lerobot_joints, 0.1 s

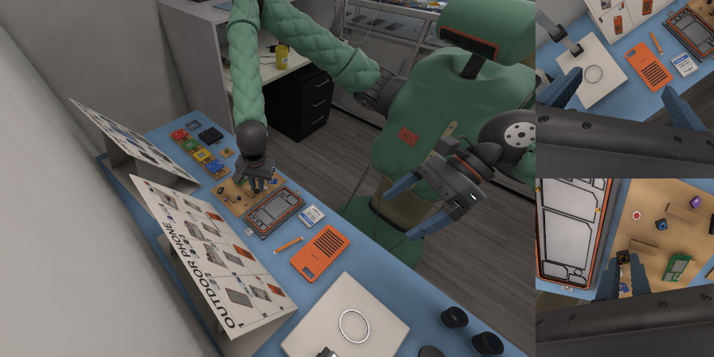R joints -40 134 37 123 112 -64 22, 640 -263 871, 0 0 -100, 56 -83 0, 15. L joints 103 53 -69 142 -101 85 -139, 552 114 1067, 62 -27 -73, -65 -70 -30, 110. Torso joints 461. Base. Camera 914 155 1483, -40 -52 -75, -77 64 -4
{"right_j1.pos": -40.3, "right_j2.pos": 133.7, "right_j3.pos": 37.3, "right_j4.pos": 122.5, "right_j5.pos": 112.1, "right_j6.pos": -64.0, "right_j7.pos": 21.6, "right_grip.pos": 14, "left_j1.pos": 102.8, "left_j2.pos": 53.5, "left_j3.pos": -69.5, "left_j4.pos": 142.0, "left_j5.pos": -100.5, "left_j6.pos": 85.4, "left_j7.pos": -139.1, "left_grip.pos": 100, "t1.pos": 460.7, "forward.pos": 0.0, "left.pos": 0.0, "turn_left.pos": 0.0}

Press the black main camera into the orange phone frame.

{"right_j1.pos": -41.7, "right_j2.pos": 134.6, "right_j3.pos": 39.8, "right_j4.pos": 121.3, "right_j5.pos": 112.8, "right_j6.pos": -64.6, "right_j7.pos": 12.7, "right_grip.pos": 12, "left_j1.pos": 102.8, "left_j2.pos": 53.5, "left_j3.pos": -69.5, "left_j4.pos": 142.0, "left_j5.pos": -100.5, "left_j6.pos": 85.4, "left_j7.pos": -139.1, "left_grip.pos": 100, "t1.pos": 460.7, "forward.pos": 0.0, "left.pos": 0.0, "turn_left.pos": 0.0}
